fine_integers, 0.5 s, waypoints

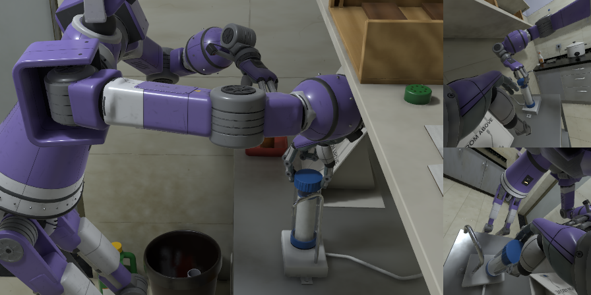R 508 -138 197, 0 0 -100, -88 48 -1, 51, tips 15 14 124, 24 79 125, 6 79 125, -10 40 64. L 412 83 235, -2 -50 -87, -54 74 -41, 80, tips 15 1 125, 24 -94 126, 6 -94 125, -10 -40 66. Base. Camera 314 -1234 890, 1 87 -49, 100 -1 0
50778,-13807,19659,-16084,26962,-92,5066,1509,1354,12439,2406,7914,12535,632,7926,12504,-988,4037,6350,41222,8325,23520,8031,-27712,7284,8005,1526,93,12469,2417,-9403,12551,627,-9420,12532,-1002,-3992,6605,0,0,0

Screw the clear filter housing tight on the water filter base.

50863,-13829,19627,-680,31379,-80,3566,1642,3450,12092,2237,6584,12348,597,6580,12270,-988,4091,5871,41274,8330,23524,8034,-27716,7272,7993,1533,82,12472,2416,-9422,12548,626,-9457,12529,-999,-3976,6602,-46,3,1
